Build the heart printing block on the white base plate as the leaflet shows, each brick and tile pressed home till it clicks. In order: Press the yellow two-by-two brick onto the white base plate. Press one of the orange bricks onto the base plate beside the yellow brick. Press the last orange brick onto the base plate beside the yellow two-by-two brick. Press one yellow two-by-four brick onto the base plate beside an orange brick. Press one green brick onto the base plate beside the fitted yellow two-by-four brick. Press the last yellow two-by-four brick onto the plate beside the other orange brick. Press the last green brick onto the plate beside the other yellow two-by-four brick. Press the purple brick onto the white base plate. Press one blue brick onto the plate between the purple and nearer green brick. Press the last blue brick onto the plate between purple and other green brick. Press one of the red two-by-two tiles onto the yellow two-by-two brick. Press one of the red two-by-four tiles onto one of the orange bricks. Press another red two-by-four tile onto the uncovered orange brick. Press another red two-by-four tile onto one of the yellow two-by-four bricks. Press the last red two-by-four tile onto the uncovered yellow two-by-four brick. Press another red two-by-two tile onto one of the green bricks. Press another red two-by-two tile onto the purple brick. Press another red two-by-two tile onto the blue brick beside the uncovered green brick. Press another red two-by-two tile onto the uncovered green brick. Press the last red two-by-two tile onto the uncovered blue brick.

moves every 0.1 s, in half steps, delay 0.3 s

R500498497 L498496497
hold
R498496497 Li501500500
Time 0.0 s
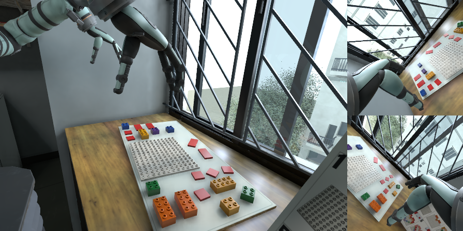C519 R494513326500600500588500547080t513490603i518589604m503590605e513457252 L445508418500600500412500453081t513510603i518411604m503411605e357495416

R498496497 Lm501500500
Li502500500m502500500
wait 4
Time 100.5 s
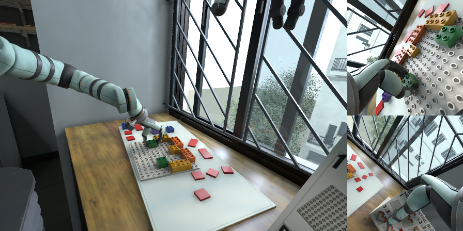C519 R525488304500600500588500547080t513490603i518589604m503590605e508457219 L488580401493598516407500462028t512482604i520442605m505441605e403523419

L499456504498500499500t501507500i500491500m500492500
L497454530494498498500t501506500m500494500
L496462563491496495500t501503500i500497500m500497500
L496478584489496495500t501501500
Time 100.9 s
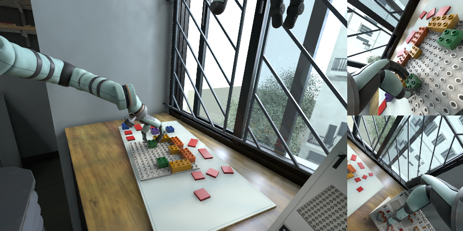C519 R524487304500600500588500547080t513490603i518589604m503590605e507457219 L488576401493598516407500462034t511484604i520438605m506437605e403522420

L496490593489498495500t501500500
L496496591489498495500
L497500580491496495500e487486502
L496506563493496496500
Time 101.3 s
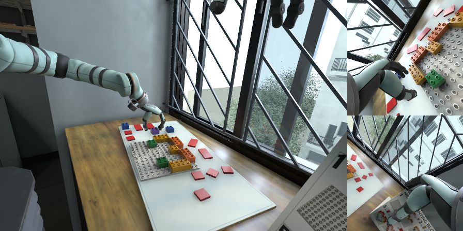C519 R524487304500600500588500547080t513490603i518589604m503590605e507457218 L488570418496600508408500460044t512489604i520433605m506433605e396513423

L496512549495498496500
L496518526497500497500
L498518508
L498512501
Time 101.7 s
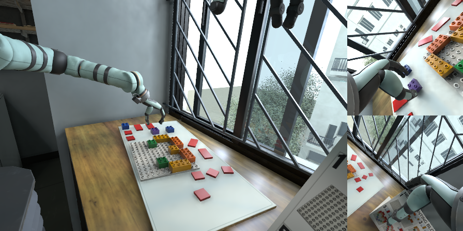C519 R524488304500600500588500547080t513490603i518589604m503590605e507457218 L487571432499600501409499458043t513489604i520433605m506433605e393511423

L499504498500498500500
hold
hold
hold
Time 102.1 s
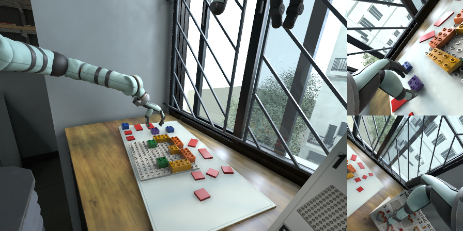C519 R524488304500600500588500547080t513490603i518589604m503590605e507457218 L487575435500600500409500458043t513489604i520433605m506433605e393513423

hold
L501496496
L504498495
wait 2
L500508500500498500500
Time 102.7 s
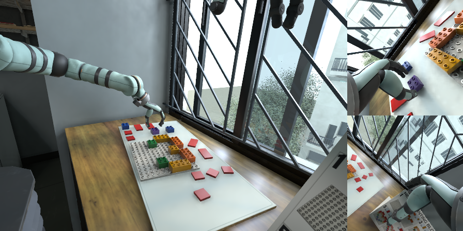C519 R524488304500600500588500547080t513490603i518589604m503590605e507457219 L487575435500600500409500458043t513489604i520433605m506433605e394514423

L500522500500494500500t500497500i500502500m500503500
L500524500t500495500i500505500m500505500
L501518498m500505500
Lt500496500i500504500m500505500
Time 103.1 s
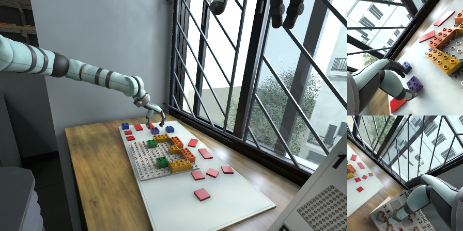C519 R524488304500600500588500547080t513490603i518589604m503590605e507457219 L488576434499600500410500457043t513489604i520433605m506433605e394515422

Lt500496500i500504500m500504500
Lt500500501i500499500m500501500
Lt501490499i500504500m500504499
Lt502477493i499510498m499510496
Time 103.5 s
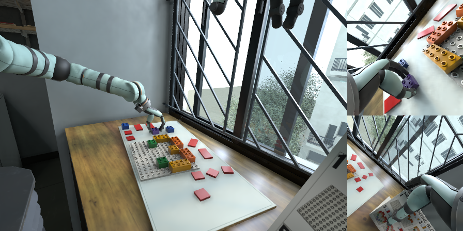C519 R524488304500600500588500547080t513490603i518589604m503590605e507457219 L488581434499600500410499456033t513484604i520438605m505438605e395517422

Lt503469488i498516496m499516494
Lt502477492i499513497m499513496
Lt501483495i499510498m500510497
Lt500487497i500508499m500508498
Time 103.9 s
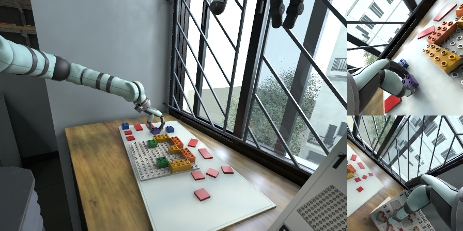C519 R524488304500600500588500547080t513490603i518589604m503590605e507457218 L488581434499600500410500456027t513480604i520440605m505440605e395517422

Lt500491498i500505499m500505499
Lt499494498i500503499m500504499
Lt499496499i499502499m500503499
L499494498t500498500i500501500m500502500
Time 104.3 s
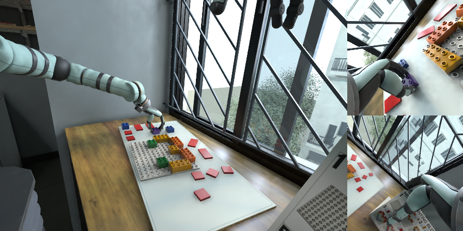C519 R524488304500600500588500547080t513490603i518589604m503590605e507457218 L488581434499600500410500456026t513480604i520440605m505441605e395517422

L499474498t500496499i500502500m500503499
L498454493t501489498i500505499m500506498
L493450467500504500500t502478494i499510498m500511496
L490456436500506500500t503468487i498515495m499516493
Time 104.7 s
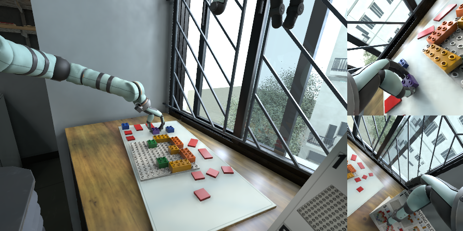C519 R524488304500600500588500547080t513490603i518589604m503590605e507457219 L488580434499600500410499456029t512482604i520440605m505441605e395516422

L486472413500508500500
L483488401500508500500t503468487i498517495m499518493
L484498397498508499500
L484498397498508499500
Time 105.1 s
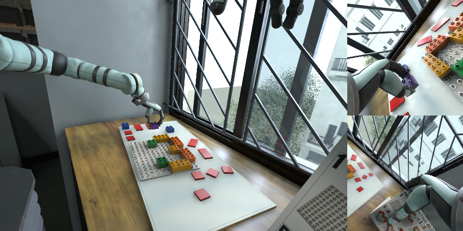C519 R524488304500600500588500547080t513490603i518589604m503590605e507457218 L487571427500600500409500458026t513480604i520441605m505441605e393512423

L482498397498508501500
L482498399499508502500
L485502404500508500500
L486506414498508499500e527524493
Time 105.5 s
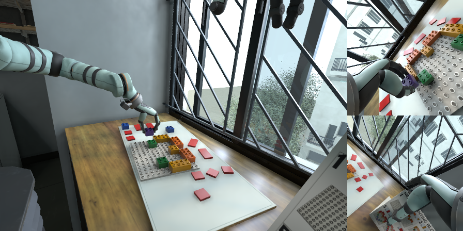C519 R524488304500600500588500547080t513490603i518589604m503590605e507457219 L483570403500600500407501464025t512480604i520442605m505442605e393515422

L488518440499506502500
L494530465499504502500
L497530482
L497524495
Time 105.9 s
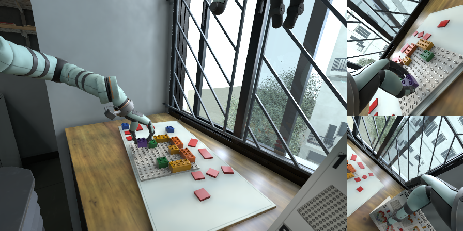C519 R524488304500600500588500547080t513490603i518589604m503590605e508457219 L480572384500600500405500469025t512480604i520442605m505442605e398521421

L498512499
hold
hold
hold
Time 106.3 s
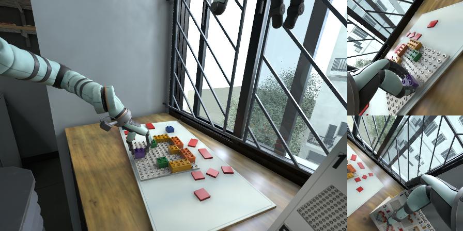C519 R524488304500600500588500547080t513490603i518589604m503590605e507457219 L480578381500600500405500470025t512480604i520442605m505442605e398525419

hold
L497500497500496500500
L495500494500492500500
L496500493500494500500
L496502493
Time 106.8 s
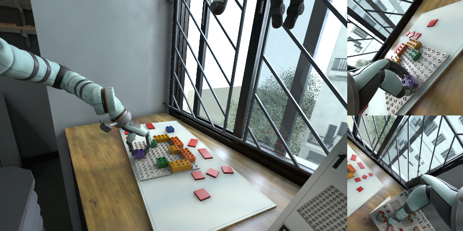C519 R524488304500600500588500547080t513490603i518589604m503590605e507457219 L480578381500600500405500470025t512480604i520442605m505442605e398525419

L497504495
L497506497
L499510498
L498514499
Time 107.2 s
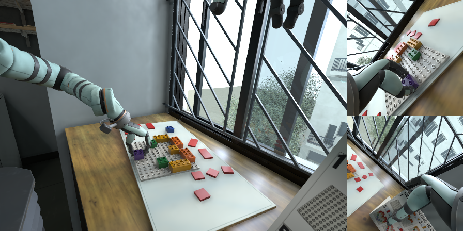C519 R524488304500600500588500547080t513490603i518589604m503590605e507457219 L479578380500600500406500466025t512480604i520442605m505442605e399526419

L498514499
L499516498
Lt504467486m500516494
hold
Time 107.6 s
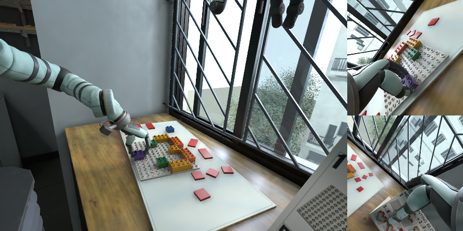C519 R524487303500600500588500547080t513490603i518589604m503590605e508457219 L479580380500600500406500466025t512480604i520442605m505442605e399527419

hold
L497504497t502482495i499508498m500508497
L497496497t500500501i500500501m499500500
L499496498t500501500i500499500m499500500
Lt500501500i500499500m500499500
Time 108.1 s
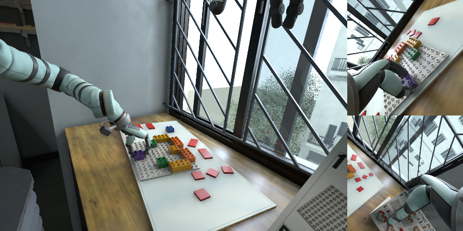C519 R524488303500600500588500547080t513490603i518589604m503590605e508457219 L479580380500600500406500466025t512480604i520442605m505442605e399527419

L497494497t500501499i500498499m500498500
L496492499t500502500i500498500m500498500
L498482499t501505500i500494500m501494500
L500472500t501504500
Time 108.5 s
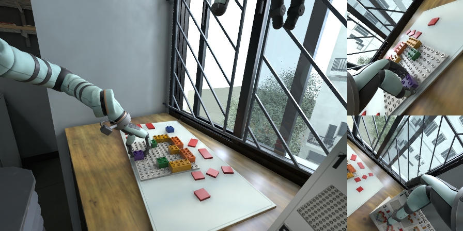C519 R524488304500600500588500547080t513490603i518589604m503590605e508457219 L479579380500600500406500466030t512483605i520440605m504441605e399527419

L500466500t501502500i500497500m501497500
L499462498i500501500m500501500
L499468498m500501500
L498480499
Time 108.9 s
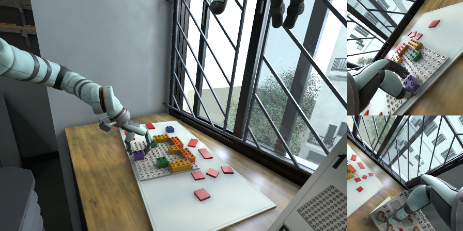C519 R524487304500600500588500547080t513490603i518589604m503590605e507457219 L479576380500600500406500466039t512486604i520435605m505435605e399525419

hold
hold
hold
hold
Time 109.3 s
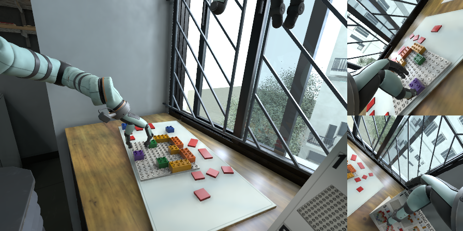C519 R524488304500600500588500547080t513490603i518589604m503590605e507457219 L479570380500600500406500466039t513487604i520435605m505435605e400521420

hold
L501496502
L507494510500502500500e497510497
L512490522e490524493
L513490539502504501500e480536490
L514488560e470544487
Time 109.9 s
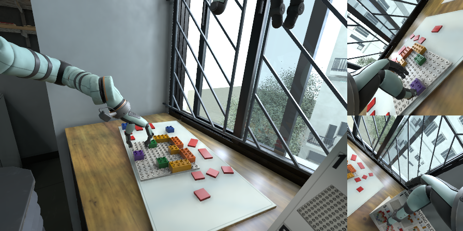C519 R524488304500600500588500547080t513490603i518589604m503590605e507457219 L480570380500600500406500467039t513487604i520435605m505435605e400521420

L506490579500502500500e462552480
L492492598e452556478
L474498615e445556473
L452504628500498500500e441552468
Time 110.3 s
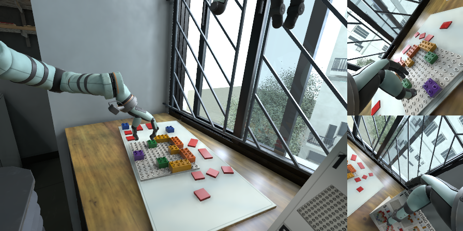C519 R524488304500600500588500547080t513490603i518589604m503590605e507457219 L483568391499600500405499469039t513487604i520435605m505435605e395528418

L430510632500494500500e437544465
L413514627501492498500e437538465
L407516612502492499500e443530469
L411514589504492501500e454522472
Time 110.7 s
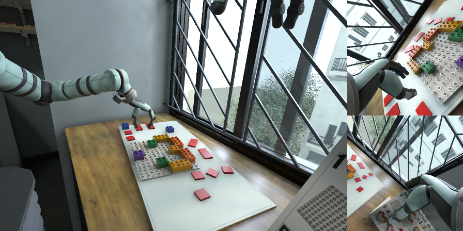C519 R524487304500600500588500547080t513490603i518589604m503590605e507457218 L473569421499600498405499468039t513487604i520435605m505435605e379541411

L427510564504492501500e467514478
L451506538e481508488
L480502513
L496498501
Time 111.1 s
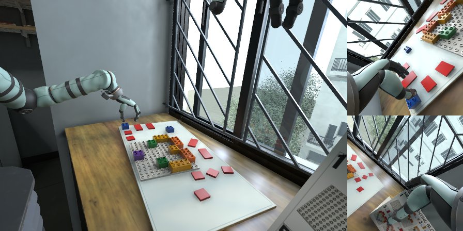C519 R524487304500600500588500547080t513490603i518589604m503590605e507457219 L456572440501600499407500463039t513487604i520435605m505435605e370546406

hold
hold
L498510499502498501500t500502500i500498500m500498500
L498524501t500497500i500502500m500502500
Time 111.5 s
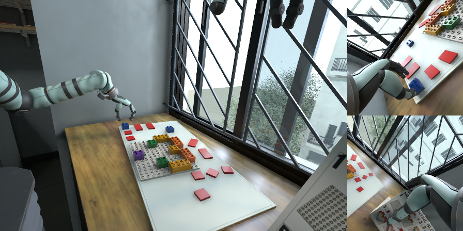C519 R524488304500600500588500547080t513490603i518589604m503590605e508457219 L452573444500600499408500462039t513487604i520435605m505435605e367547404

L498530501t500495500i500504500m500505500
L498530499
L499520498t500499500i501500500m500500501
Lt501491498i500504499m500503499
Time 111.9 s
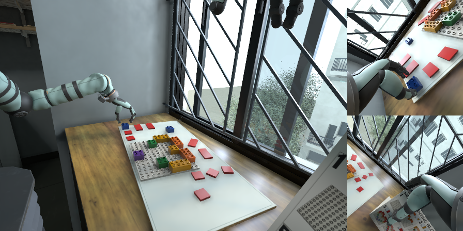C519 R524488304500600500588500547080t513490603i518589604m503590605e508457219 L452577444500600500408500461037t513486604i520436605m505436605e367548403

Lt500499500i500502500m500502500
Lt500493499i500504500m500505499
Lt501481495i499509498m500510497
Lt503470489i498514496m499514494
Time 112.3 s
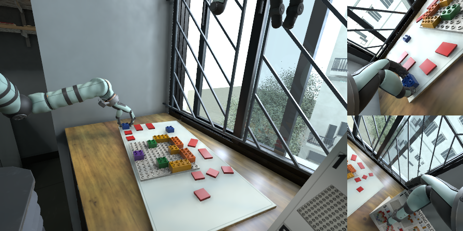C519 R524488304500600500588500547080t513490603i518589604m503590605e508457219 L452581444500600500408500461029t513481604i520439605m505439605e367550401

Lt502476492i499511497m499512496
Lt502479494
Lt501483495i499509498m500509497
Lt501487497i499506499m500507498
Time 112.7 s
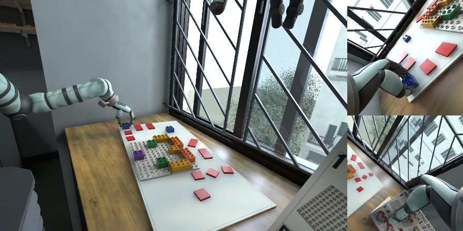C519 R524488304500600500588500547080t513490603i518589604m503590605e508457219 L452581444500600500408500461026t513479604i519441605m505441605e367550401

Lt501490498i500504500m500505499
Lt500493499i500503500m500504500
L499492498t500496499i500502499m500503499
L499474498t500497499i500502499m500502499
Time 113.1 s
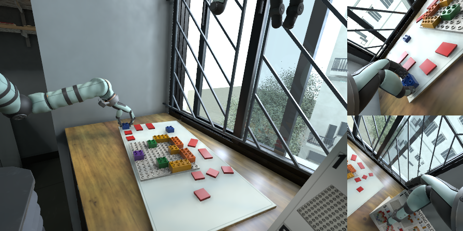C519 R524488304500600500588500547080t513490603i518589604m503590605e508457219 L452581444500600500408500461027t513480604i520440605m505441605e367550401

L502456494t500494499i500503500m500503499
L516450473500502500500t501483496i499507499m500508498e509488513
L530456448t503471490i498513497m500514495
L540472428500502500500t504467486i498517495m499517493
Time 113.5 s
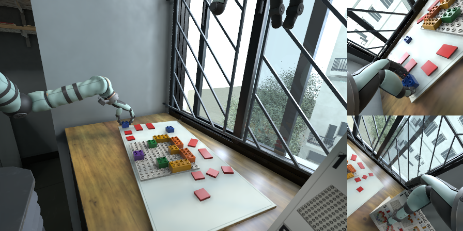C519 R524488304500600500588500547080t513490603i518589604m503590605e508457219 L452577444500600500408500461028t513481604i520440605m505440605e367549402

L547488418500504500500
L551496413t503468486i498518494m499518493e539520495
L551496413e546524493
L551496413498504499500e550520494
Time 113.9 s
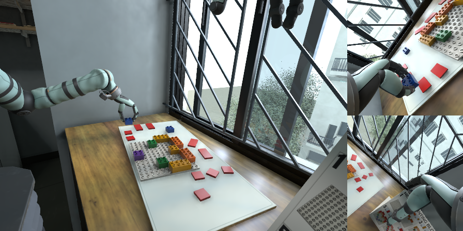C519 R524488304500600500588500547080t513490603i518589604m503590605e507457219 L459570432500600501407500462025t513479604i520440605m505441605e369547404

L551498413e554520493
L550498415500504500500e558522488
L548498414
L545498419
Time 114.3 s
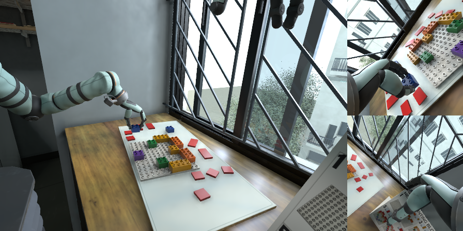C519 R524488304500600500588500547080t513490603i518589604m503590605e507457219 L472570411499600501406500465025t513479604i519441605m505441605e381552403

L539504430499504498500
L527518452
L514530473
L506530487
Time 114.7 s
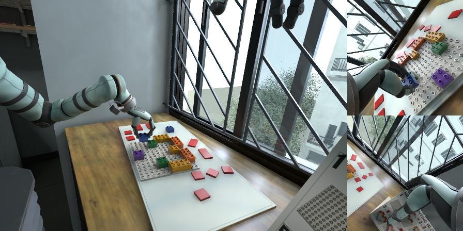C519 R524488304500600500588500547080t513490603i518589604m503590605e507457219 L481571395499600501406500466025t513479604i519441605m505441605e391556400

L499524496
L498512499
hold
hold
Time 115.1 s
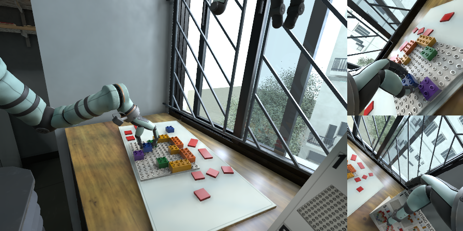C519 R524488304500600500588500547080t513490603i518589604m503590605e507457219 L485577390500600501405500467025t513479604i519441605m505441605e394559396

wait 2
L496500501
L495498503500498500500
L493498504
L493500504
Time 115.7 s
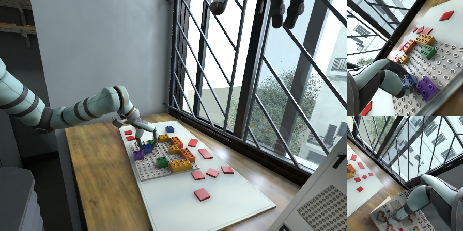C519 R524488304500600500588500547080t513490603i518589604m503590605e507457219 L485578390500600500405500467025t513479604i519441605m505441605e393560396

L493500502
L493500504
L495504503
L498506501
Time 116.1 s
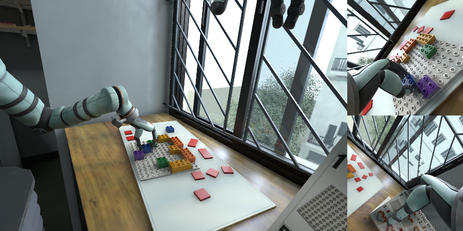C519 R524488303500600500588500547080t513490603i518589604m503590605e507457219 L484578390500600500406500467025t513479604i519441605m505441605e393560396

L498510501
L498514499
L498514499
L498514501499500502500
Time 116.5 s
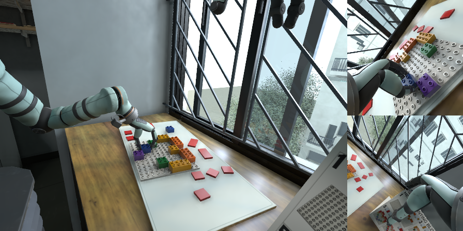C519 R524488303500600500588500547080t513490603i518589604m503590605e508457219 L483579391501600501406501466025t513479604i519441605m505441605e392560396

L498514501
hold
hold
hold
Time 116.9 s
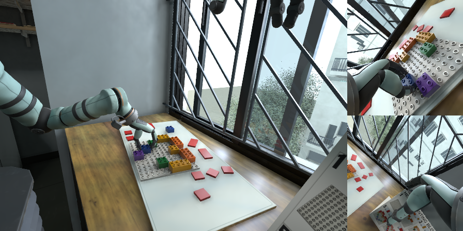C519 R524487303500600500588500547080t513490603i518589604m503590605e508457219 L483579391501600501406501466025t513479604i519441605m505442605e392560395

L496504501t502482495i500509498m500509497
L496496501t500499500i500500501m500501500
L498494499t500501500i500499500m500499500
Lt500501500i499499500m500499500
L496494499t500501500i500498500m500498500
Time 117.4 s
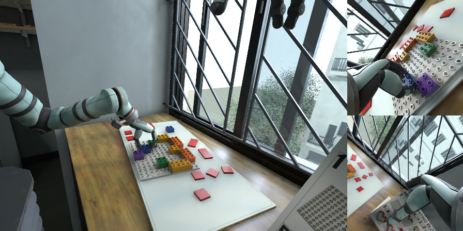C519 R525488303500600500588500547080t513490603i518589604m503590605e508457219 L483579391500600500406500466027t513480604i520440605m505441605e392560396

L496490499i500499500m500499500
L498474499t500507500i500493500m500494500
L501456504t500507500i500491500m500492500
L512456531500498500500i501494500m500494500
